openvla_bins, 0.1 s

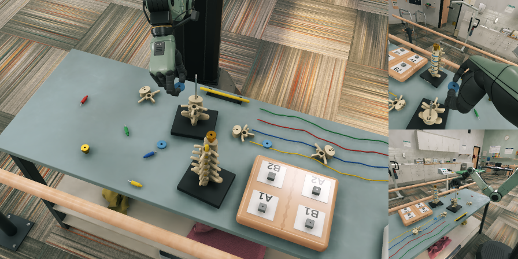R -44 -126 1161, 31 67 68, -28 75 -61, 13, tips 24 33 129, 24 77 132, 8 54 76, -14 52 67. Base. Camera 1097, 1 -59 -81

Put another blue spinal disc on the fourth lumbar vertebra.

139 116 129 127 126 125 0 128 128 128 128 128 128 128 128 128 128 128 128 128 128 128
